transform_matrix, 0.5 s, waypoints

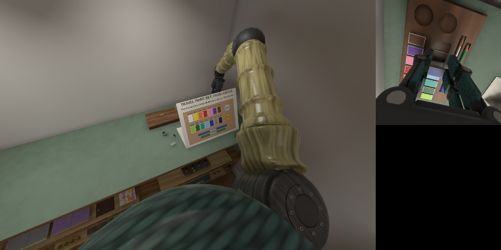R 776 -772 60, -1 1 -100, -98 18 1, 29. Base. Head -33 48. Camera 117 -46 726, 56 -37 -74, -55 -83 0
matrix: -0.178 -0.984 -0.012 0.776 -0.984 0.178 0.007 -0.772 -0.005 0.013 -1.000 0.060; gripper: 0.029
base: 0.000 0.000 0.000
head: -0.584 0.832

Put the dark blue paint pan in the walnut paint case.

matrix: -0.170 -0.985 -0.008 0.776 -0.986 0.170 0.005 -0.771 -0.003 0.009 -1.000 0.052; gripper: 0.022
